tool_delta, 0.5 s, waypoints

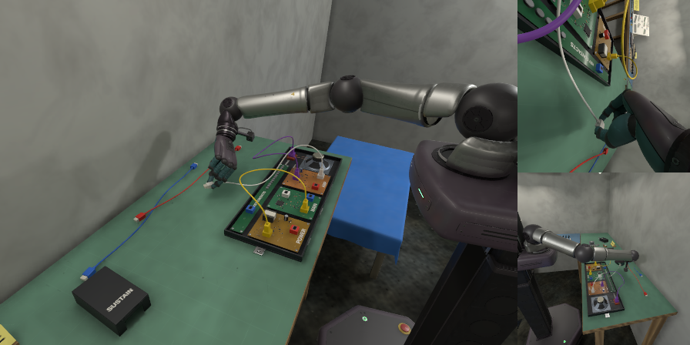R -118 502 737, -54 78 -31, 50 1 -87, 5, tips 15 32 124, 16 59 125, 7 45 64, -10 42 57, -22 41 51. Base. Camera 557, 2 53 85, 100 -4 0

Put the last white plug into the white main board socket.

R483518426481533456495t501511497i502489496m500500499r500501499l500500500 B500500500
